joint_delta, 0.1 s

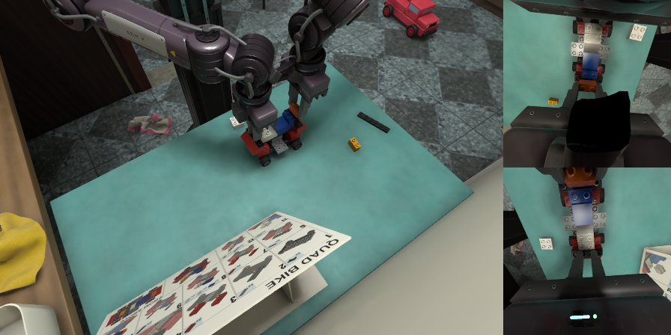R joints -12 8 -30 102 -16 -88 -40, 322 -55 103, 0 0 -100, 100 -5 0, 14. L joints 65 25 -108 101 -65 -28 70, 331 63 127, 0 0 -100, -100 5 0, 30. Torso joints 881. Base. Camera 651 -261 644, -41 24 -88, 54 84 -2

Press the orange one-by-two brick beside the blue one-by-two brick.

R500501499499500501501500 L500500500501500499501490 B500500500
